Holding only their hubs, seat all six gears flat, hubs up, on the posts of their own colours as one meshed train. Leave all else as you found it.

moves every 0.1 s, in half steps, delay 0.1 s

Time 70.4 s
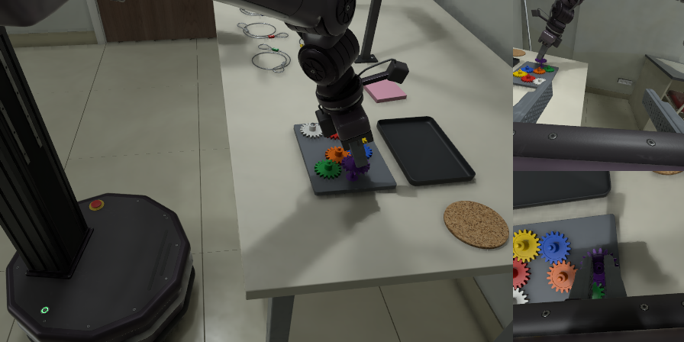C543 R548618387538592504511500401013e470520341 L478579491509507401402486490110e412511559

R501500497
hold
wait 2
R494498499499500503500
R493498497499502506500
R494500499500502504500
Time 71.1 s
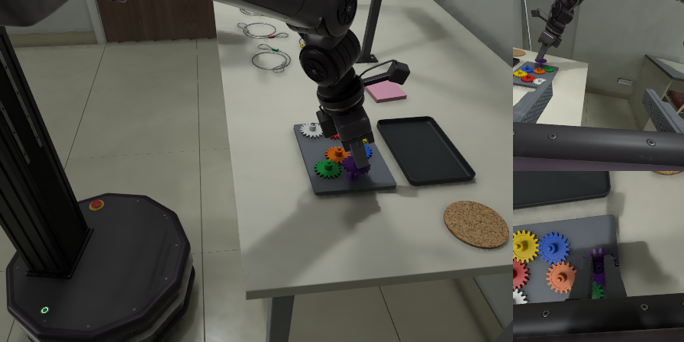C543 R548618387537593504511500401013e470520342 L478579491509507401402486490110e412511559

hold
R496502498
R499506498
R499510498
R497510499
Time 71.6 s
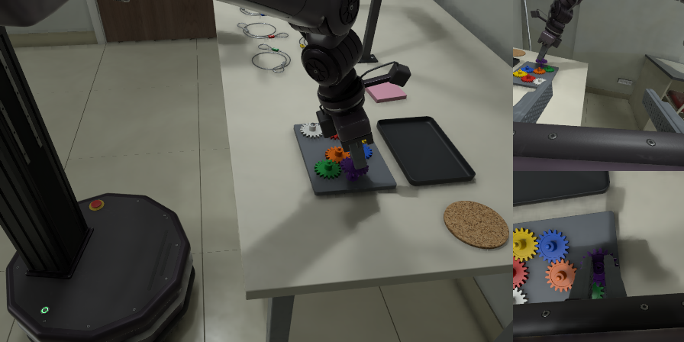C543 R548619387535594504510500401013e471520343 L478579491509507401402486490110e412511559

R497510499
R499510498
R497510499
R497510499
R496514498
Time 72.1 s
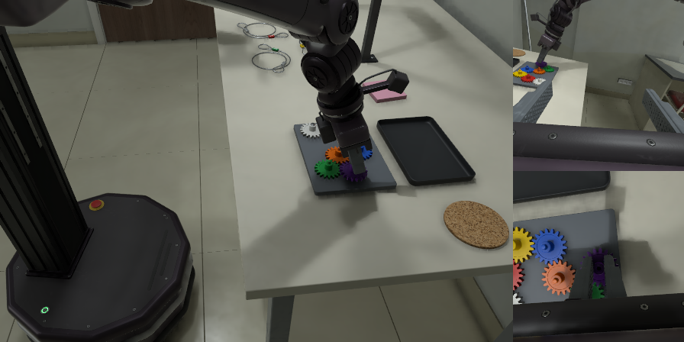C543 R548622387535594504510500401013e471522343 L478579491509507401402486490110e413511559

R498512497
R499508498
hold
hold
R497500499500500500517
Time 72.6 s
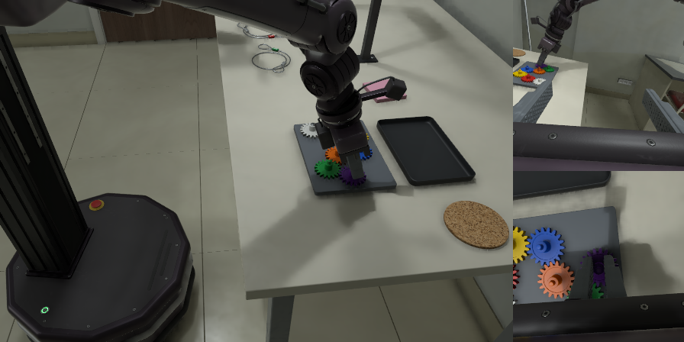C543 R548625387535594504510500401013e471524344 L478579491509507401402486490110e412511559

R497498499
hold
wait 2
R498498497
hold
hold
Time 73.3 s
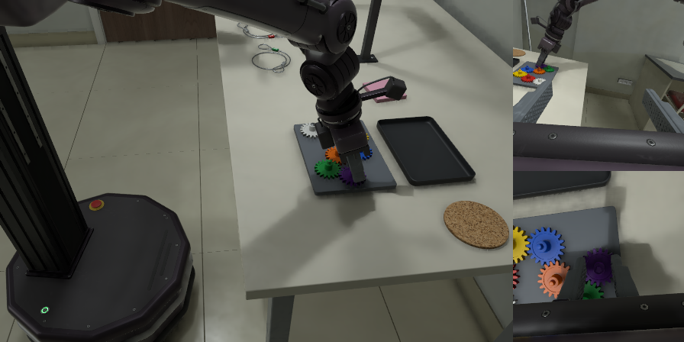C543 R548624387535594504510500401030e471524344 L478579491509507401402486490110e412511559

hold
R497478499500500500510
R494456499
R486434497
R472424496500500500540
R457422496500500500540
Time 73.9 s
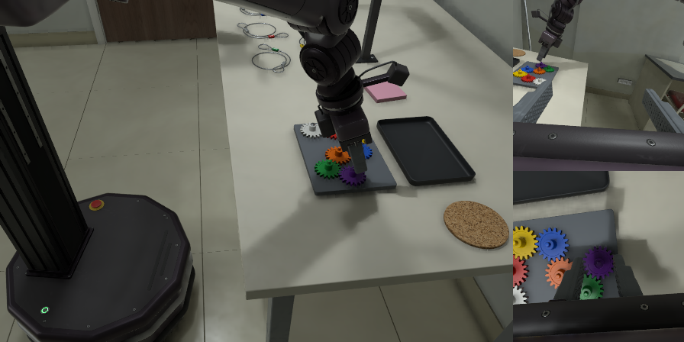C543 R547616387535594504510500401040e470519341 L478579491509507401402486490110e412511559

R445428494
R441440492
R444454492
R455466495
R469478495
